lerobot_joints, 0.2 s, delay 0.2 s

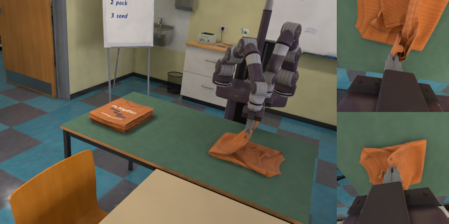R joints -19 47 3 79 0 51 35, 525 -26 191, -1 -1 -100, -27 -96 1, 5. L joints -30 22 3 132 -1 22 14, 320 43 193, 1 -1 -100, -28 -96 0, 4. Torso joints 693. Base. Camera 1864 -226 820, -90 -14 -41, -20 97 10
{"right_j1.pos": -19.2, "right_j2.pos": 47.1, "right_j3.pos": 3.1, "right_j4.pos": 79.0, "right_j5.pos": -0.2, "right_j6.pos": 51.4, "right_j7.pos": 35.2, "right_grip.pos": 5, "left_j1.pos": -30.0, "left_j2.pos": 21.6, "left_j3.pos": 3.3, "left_j4.pos": 132.2, "left_j5.pos": -0.6, "left_j6.pos": 22.2, "left_j7.pos": 14.3, "left_grip.pos": 4, "t1.pos": 693.2, "forward.pos": 0.0, "left.pos": 0.0, "turn_left.pos": 0.0}

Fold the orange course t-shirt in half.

{"right_j1.pos": -19.0, "right_j2.pos": 46.7, "right_j3.pos": 3.2, "right_j4.pos": 79.4, "right_j5.pos": -0.1, "right_j6.pos": 51.1, "right_j7.pos": 34.9, "right_grip.pos": 0, "left_j1.pos": -30.5, "left_j2.pos": 21.6, "left_j3.pos": 3.2, "left_j4.pos": 132.2, "left_j5.pos": -1.0, "left_j6.pos": 22.3, "left_j7.pos": 15.1, "left_grip.pos": 6, "t1.pos": 693.3, "forward.pos": 11.4, "left.pos": 39.6, "turn_left.pos": 0.0}
